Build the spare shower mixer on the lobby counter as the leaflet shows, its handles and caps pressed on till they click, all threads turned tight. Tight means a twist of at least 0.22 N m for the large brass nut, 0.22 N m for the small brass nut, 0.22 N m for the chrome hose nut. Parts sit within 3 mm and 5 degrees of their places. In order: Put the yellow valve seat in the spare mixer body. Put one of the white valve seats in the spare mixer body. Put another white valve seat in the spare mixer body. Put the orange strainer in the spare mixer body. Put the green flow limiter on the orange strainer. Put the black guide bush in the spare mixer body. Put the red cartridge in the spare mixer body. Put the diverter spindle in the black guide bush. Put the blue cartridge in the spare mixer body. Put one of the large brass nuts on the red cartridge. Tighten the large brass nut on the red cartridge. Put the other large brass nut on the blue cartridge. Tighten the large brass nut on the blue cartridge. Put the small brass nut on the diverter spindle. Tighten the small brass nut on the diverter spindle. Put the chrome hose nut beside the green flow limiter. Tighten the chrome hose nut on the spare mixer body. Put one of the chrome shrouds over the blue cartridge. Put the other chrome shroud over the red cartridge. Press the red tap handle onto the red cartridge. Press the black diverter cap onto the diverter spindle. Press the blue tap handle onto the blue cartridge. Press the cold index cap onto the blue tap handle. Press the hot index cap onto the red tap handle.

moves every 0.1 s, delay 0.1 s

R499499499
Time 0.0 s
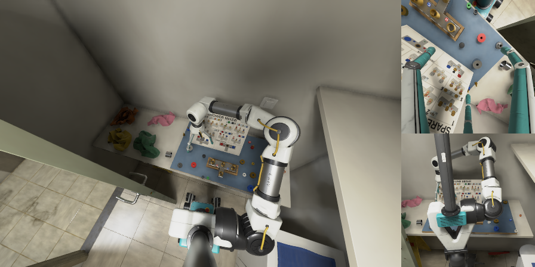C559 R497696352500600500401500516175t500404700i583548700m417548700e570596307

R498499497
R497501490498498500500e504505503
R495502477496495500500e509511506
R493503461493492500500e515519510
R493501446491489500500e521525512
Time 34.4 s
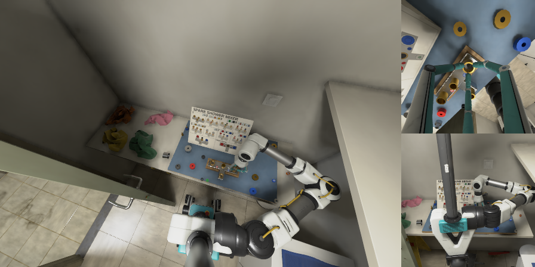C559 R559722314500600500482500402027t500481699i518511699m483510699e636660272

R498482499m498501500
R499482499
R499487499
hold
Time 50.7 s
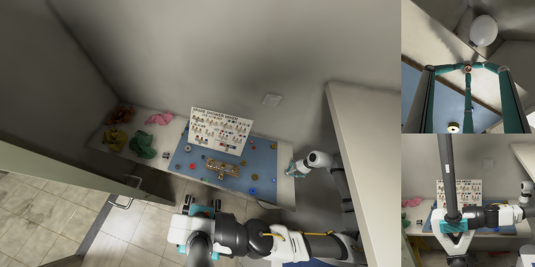C559 R657741310500600500482500402019t500484699i513508699m486508699e645656222

R498499499t500504500i496498500m503498500
R498498499t500504500i500499500m499500500
R498492499t500503499i495497498m504497498
R499486499t500505497i491494496m510494496
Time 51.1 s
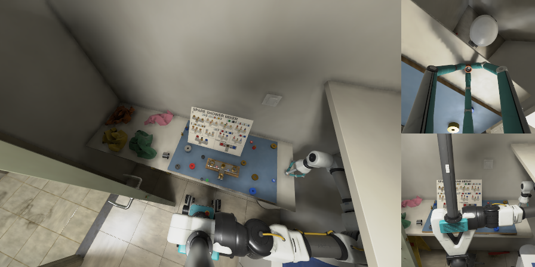C559 R657740310500600500482500402016t500487699i513507700m486508699e645655222

R499481499t500505498
R499481499i491496497m508496497
R499486499m508497498
hold
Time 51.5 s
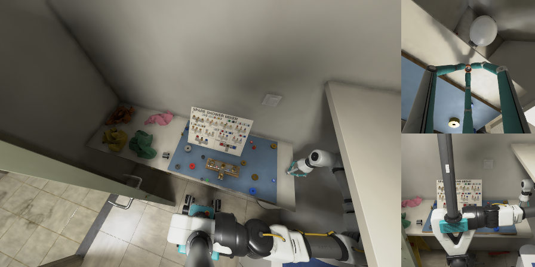C559 R657735310500600500482500402015t500487699i512507699m487507699e645655221

hold
hold
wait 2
R496488499
R491477499
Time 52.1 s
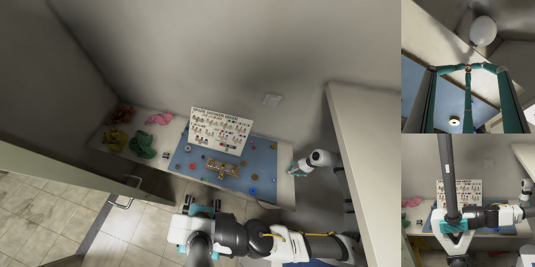C559 R657735310500600500482500402015t500487699i512507699m487508699e645655221

R472467498
R451463497
R430468495
R417474494
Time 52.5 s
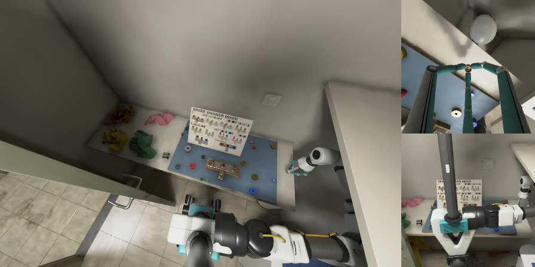C559 R648726309500600500482500402015t500487699i512507699m487508699e644654220

R411480493
R408484493
R407485493
R407485493
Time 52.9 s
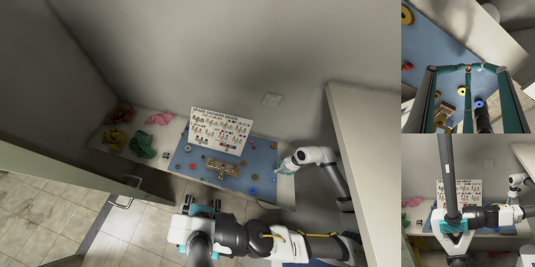C559 R617719308501600500482501402015t500487699i512507699m487508699e645654224

R407485493
R407485493e498498551
R407485493
R407485493
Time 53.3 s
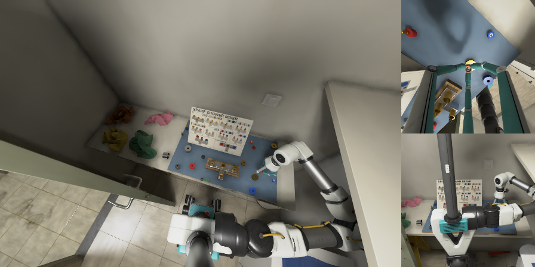C559 R592715306500600500482500402015t500487699i512507699m487508699e645655239

R405484492
R406485493
R407487493
R409491493e455493589
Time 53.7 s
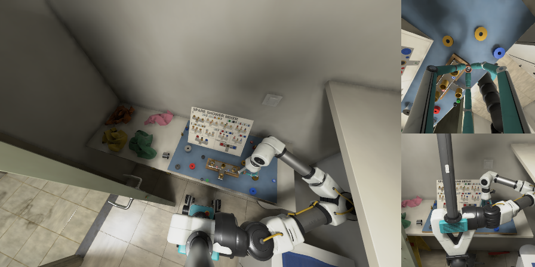C559 R563710305501600500482500402015t500487699i512507699m487508699e637653268

R419503493
R434515494
R456523495
R476524497
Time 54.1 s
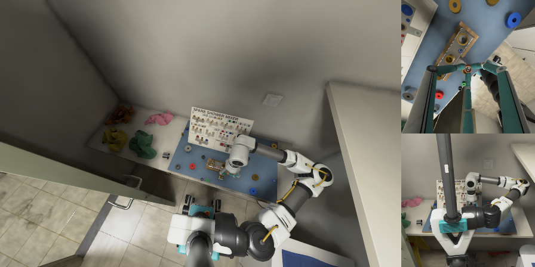C559 R540712303501600500482500402015t500487699i512507699m487508699e624653291

R491517498
Ri491497498m509496497
hold
hold
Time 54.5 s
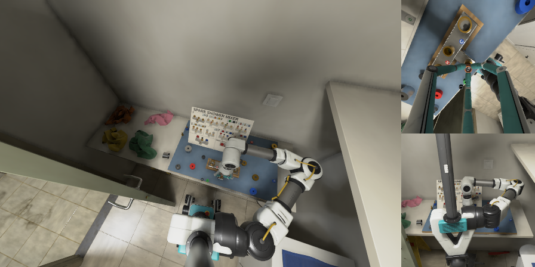C559 R536717303500600500482500402015t500487699i512508699m487508699e623656292

hold
R498503499
R498506498
R498509498
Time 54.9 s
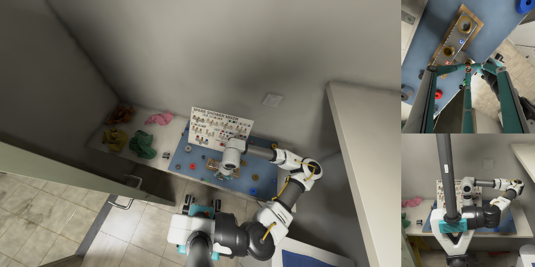C559 R536718303500600500482500402015t500487699i512508700m487508699e623656292

R498509499
hold
hold
Rt500504499i491495496
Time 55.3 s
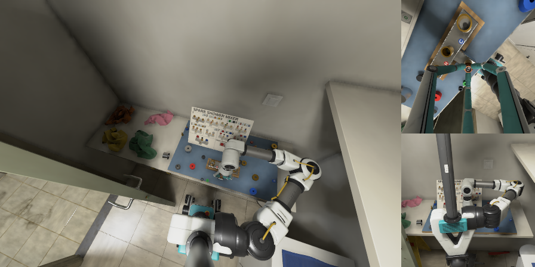C559 R536720303500600500482500402015t500487699i512508700m487508699e623658292

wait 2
R499498499
R499495499
hold
R499496498
R499498498
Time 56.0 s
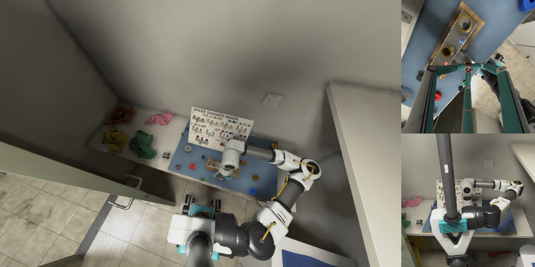C559 R536720302500600500482500402015t500487699i512507699m487508699e623657292

R499501498
R498503499
R498503499
R498502499
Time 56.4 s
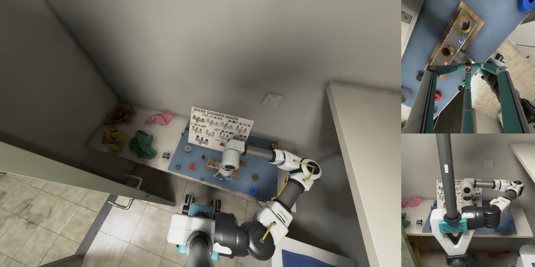C559 R536720302500600500482500402015t500487699i512507699m487508699e622657292

Ri492497497m509497497
R499501499
hold
hold
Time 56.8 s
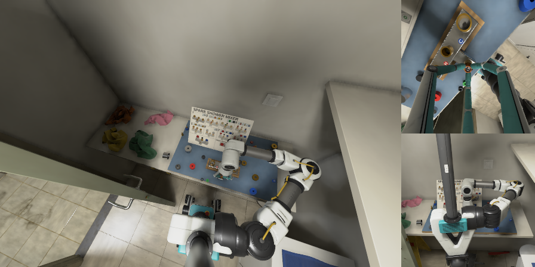C559 R536721302500600500482500402015t500486699i512507698m488508699e623658292

R499497499
R499495499
R499495498
hold
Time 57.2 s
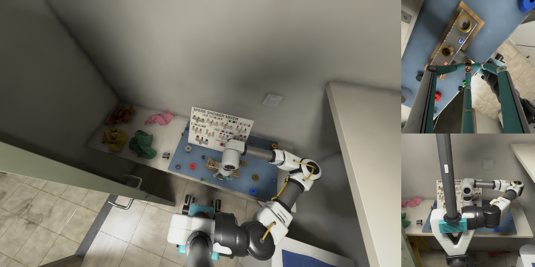C559 R536720302500600500482500402015t500486699i512507698m488508699e623657292

R499499498i492498498m508495497
R499501499
R499503499
R499503499
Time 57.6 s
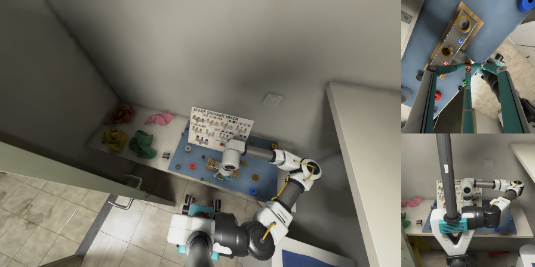C559 R536720302500600500482500402015t500486699i512508699m488507699e623657292

R499502499
hold
hold
R499498499
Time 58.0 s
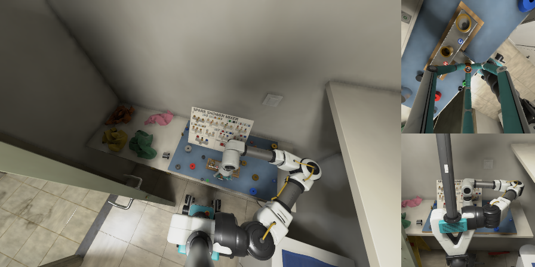C559 R536720302500600500482500402015t500486699i511507699m487507699e623658292

R499496500
R498495500
Rt500506498i493496498m509497498
R498499500
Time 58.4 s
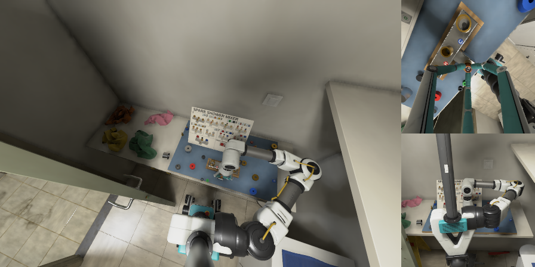C559 R536720302500600500482500402015t500487699i512508699m487508699e623657292

R499501499
R499503499i491496498m508495497
R499503499
R499503499
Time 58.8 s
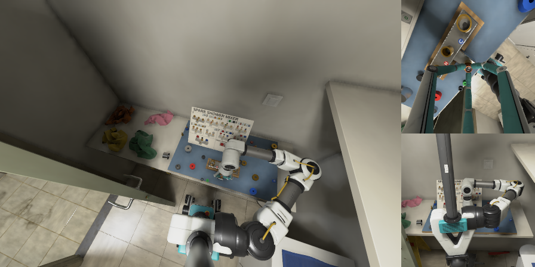C559 R536720302500600500482500402015t500487699i512507699m488508699e623658292

hold
R499501499
hold
hold
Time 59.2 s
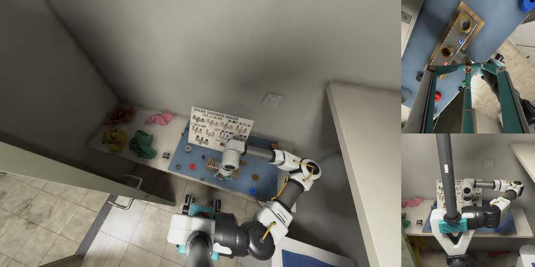C559 R536721302500600500482500402015t500487699i512507700m487508699e623658292

hold
Rt500502499i496498498m504498498
Rt500501500i500500501m500500501
Rt500499500i501501500m499500500
Rt500498500i501501500m499501500
Rt500497500i502501499m499501499
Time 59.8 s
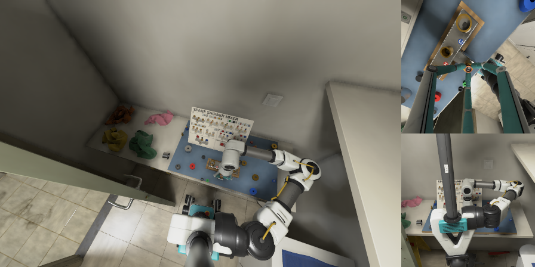C559 R536721302500600500482500402018t500486699i513508700m486508700e623658292

R498498499t500497500i502501500m498501500
R498493499t500497500i504502500m498501500
R498486499i503501500m498501500
R499482499t500498500
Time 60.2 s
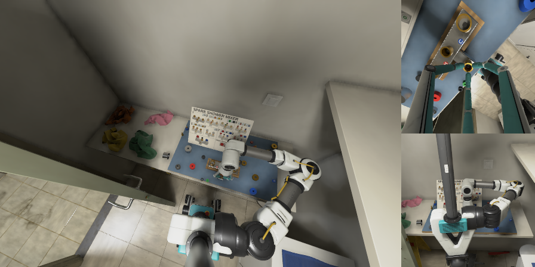C559 R536720302500600500482500402025t500482699i517510700m484510699e622657292

R499482499
R499487499
hold
hold
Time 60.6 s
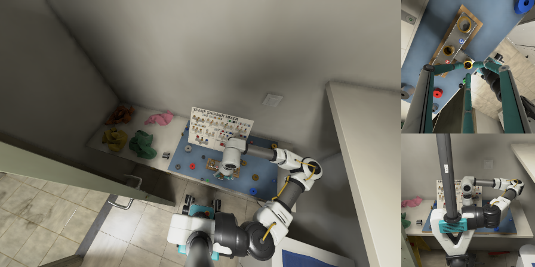C559 R536715302500600500482500402027t500480699i518510700m483510699e622655292

hold
hold
R492494497500496500500t500498500i501501499m498501500
R482491495500490500500
R462498491500482499500i501501500e468496532
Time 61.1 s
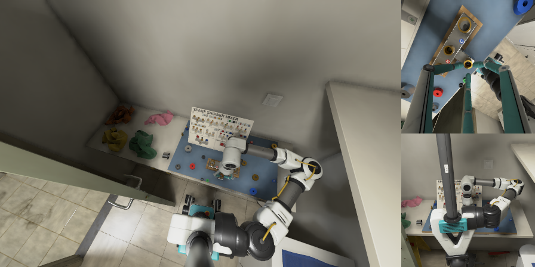C559 R535714302500600500484500401029t500479699i518510699m482511699e621654294

R445511488500475499500e450503545
R440526487500472499500e444512546
R445535487500472500500e451520536
R463535490500479501500
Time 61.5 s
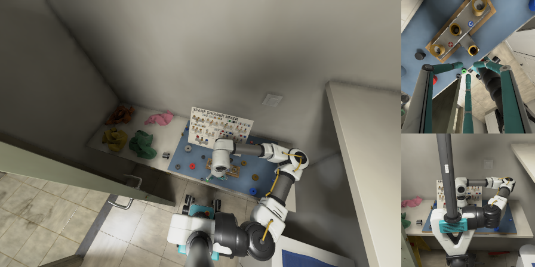C559 R518720299501600500513500401031t500478699i519511699m481511699e604656308

R479530493500486501500
R491520496501493501500
R497510498
hold
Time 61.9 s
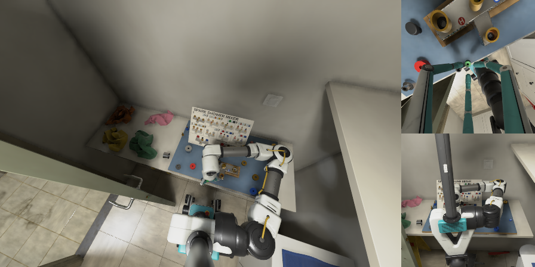C559 R513728297500600500525500403031t500478699i519511699m481511699e600662311

hold
hold
R499508500
R499517501
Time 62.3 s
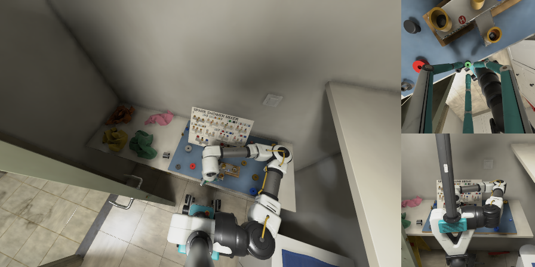C559 R513728297500600501525500403031t500478699i519511699m481511699e600662311

R499523500
R499522500t500502500i498498500m502499500
R499515499t500504500i496497500m504497500
Ri496497500
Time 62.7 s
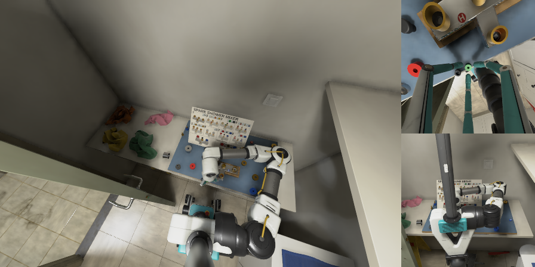C559 R513735298500600500525500403028t500480699i518510699m482511699e600666310

Rt500504500i496498500m504498500
Rt500504500i496498500m504498500
Ri496498500m504498500
R499498499t500504500i496498500m504498500
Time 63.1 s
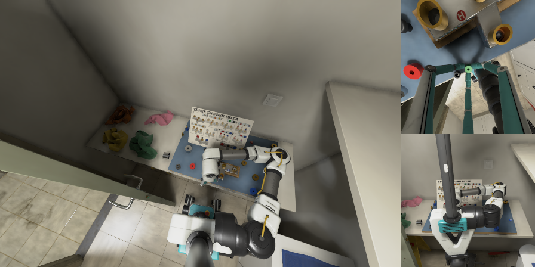C559 R513736298500600501525501403017t500485699i513507700m487508700e600667310

R499493499t500501500i497499499m502499499
R499487499t500504498i492496497m507496497
R498483499t500506498i491495496m509495496
R498482499
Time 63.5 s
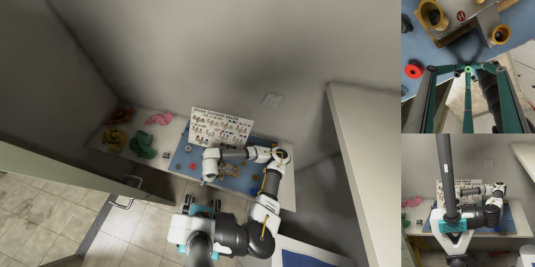C559 R513734298500600500525500403015t500486699i512507700m488507699e600665310

R498487499
R499492499
hold
hold
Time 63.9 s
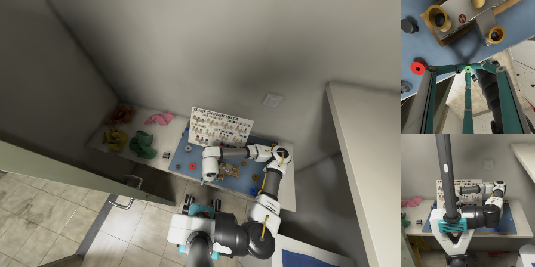C559 R513730298500600501525501403014t500486699i512507699m488507699e600664311

hold
R502489500499503500500
R508478502499507500500
R525464506500514500500
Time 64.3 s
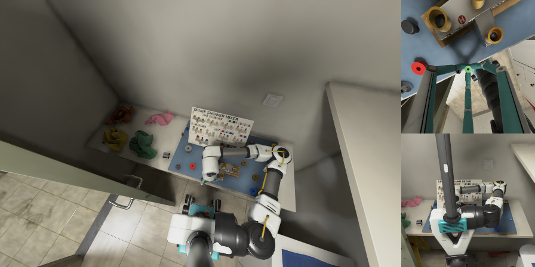C559 R514728298500600500523500403014t500486699i512507699m488507699e601662310

R543457509500519500500
R556461512500522500500
R558471512500522500500
R544489509500517499500
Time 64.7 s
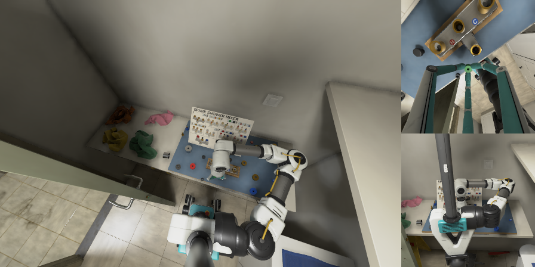C559 R529716301499600500502500400014t500486699i512507699m488507699e617656299

R526504505500512499500
R510509502
hold
R499502500500501499500
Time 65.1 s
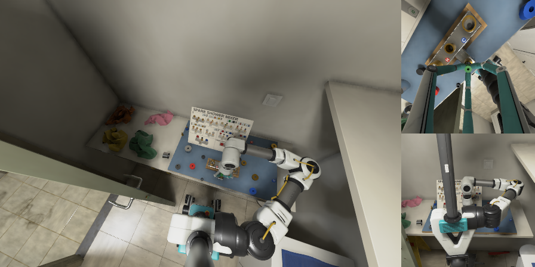C559 R535718303500600500491500400014t500486699i512507699m488507699e622657293

R499500499i492495497m508497498
hold
hold
hold
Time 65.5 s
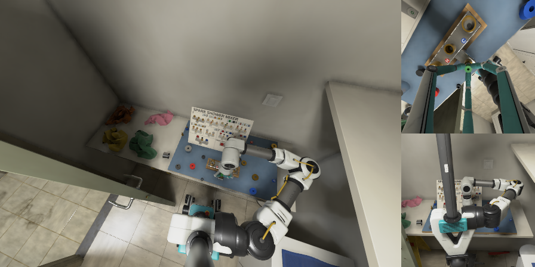C559 R536718303500600500491500400014t500486699i512506699m488507699e622657293

R499503498
R498507498e504501496
R498509498
R499509499
R499506499
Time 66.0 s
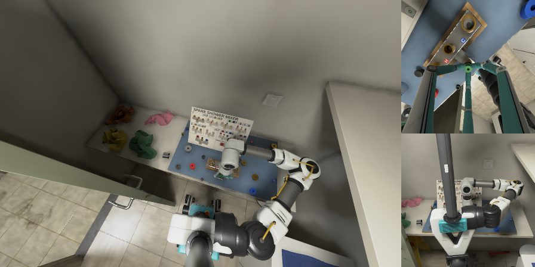C559 R536720302500600500491500400014t500486699i512506699m488507699e622657293

hold
hold
hold
hold
